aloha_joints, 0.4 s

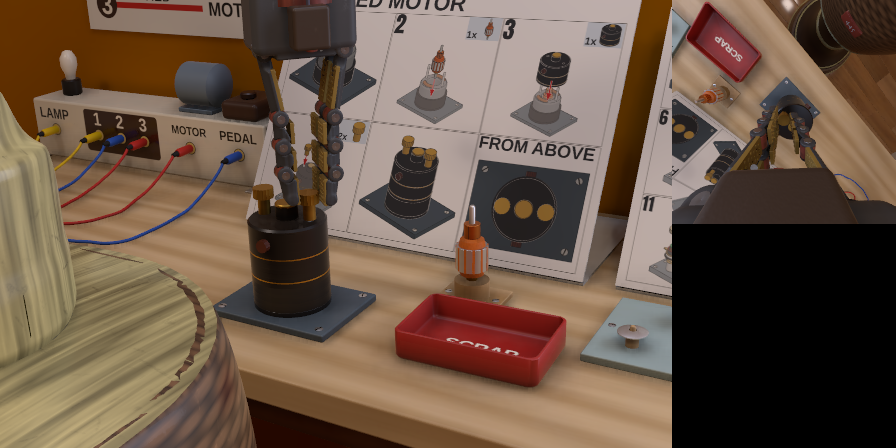R joints -2 -2 35 115 0 32 134, 434 14 136, -1 0 -100, -74 67 1, 18. Torso joints 265. Camera -253 -459 411, 78 51 -36, 53 -85 -5
[-0.030, -0.036, 0.618, 2.004, 0.008, 0.561, 2.333, 0.14, 0.265]

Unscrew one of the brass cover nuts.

[-0.032, -0.041, 0.621, 2.005, 0.004, 0.559, 1.325, 0.10, 0.265]
